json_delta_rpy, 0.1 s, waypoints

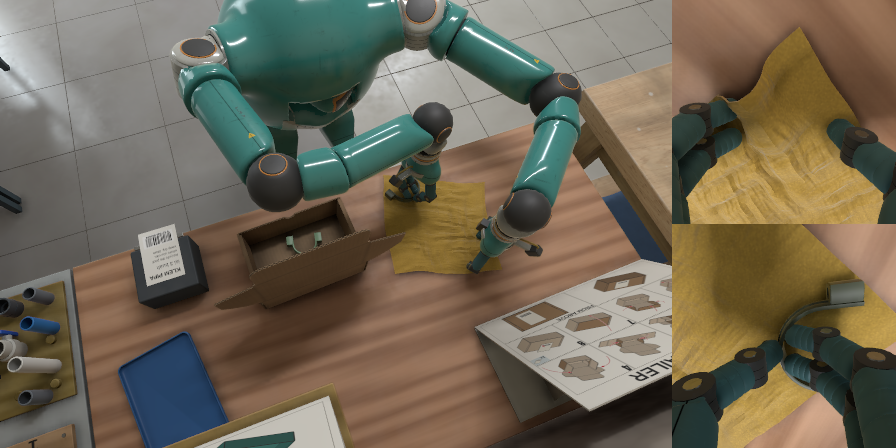R 405 131 810, 14 0 -99, -93 -35 -13, 0, tips 0 -9 145, 12 9 146, -12 7 146. L 575 214 797, -1 0 -100, 64 -77 -1, 60, tips 0 39 145, 12 -38 146, -12 -38 146. Base. Camera 715 -179 1646, -33 13 -93, 33 94 1

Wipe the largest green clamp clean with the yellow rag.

{"right": {"position": {"x": 26.6, "y": 8.2, "z": 4.3}, "rotation": {"roll": -0.1, "pitch": 0.2, "yaw": -0.1}, "thumb": {"thumb_x": 0.0, "thumb_y": 20.6, "thumb_z": -10.9}, "index": {"index_x": 0.0, "index_y": -16.7, "index_z": -8.5}, "middle": {"middle_x": 0.0, "middle_y": -16.3, "middle_z": -7.9}}, "left": {"position": {"x": 0.6, "y": 1.3, "z": -11.5}, "rotation": {"roll": -0.7, "pitch": -0.2, "yaw": 0.1}, "grip": 0.50, "thumb": {"thumb_x": 0.0, "thumb_y": 1.4, "thumb_z": 0.2}, "index": {"index_x": 0.0, "index_y": -1.0, "index_z": 1.0}, "middle": {"middle_x": 0.0, "middle_y": -3.0, "middle_z": 1.3}}, "base": {"forward": -0.5, "left": 0.1, "turn_left": 0.0}}
